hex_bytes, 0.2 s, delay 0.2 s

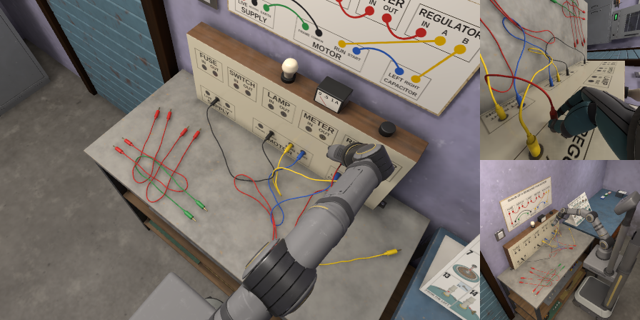R 278 743 444, 54 76 36, -76 26 59, 1, tips 14 31 104, 13 51 106, 6 38 53. Base. Camera 1739, 0 86 51, 100 0 0

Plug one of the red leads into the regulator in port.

8718067B67CB7FF7DFEEB7FF7F08027FF813802800800800800800800
